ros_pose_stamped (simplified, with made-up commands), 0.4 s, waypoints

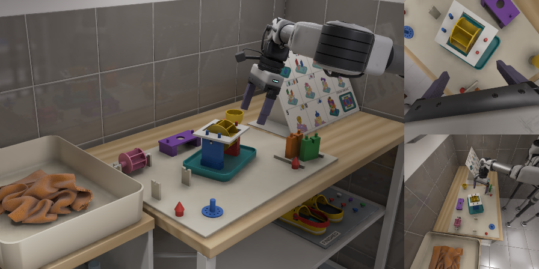R 667 137 151, 17 24 -95, 81 -58 0, 110. Base. Camera 27 1183 590, 57 -73 -38, -78 -62 2
pose: {position: {x: 0.6673, y: 0.1371, z: 0.1515}, orientation: {x: -0.879, y: -0.453, z: -0.134, w: 0.070}}
gripper: {position: 0.1100}
base: {forward: 0.0000, left: 0.0000, turn_left: 0.000}

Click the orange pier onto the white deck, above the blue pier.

pose: {position: {x: 0.6278, y: 0.0874, z: 0.1436}, orientation: {x: -0.961, y: -0.243, z: -0.125, w: 0.034}}
base: {forward: 0.0000, left: 0.0001, turn_left: 0.000}
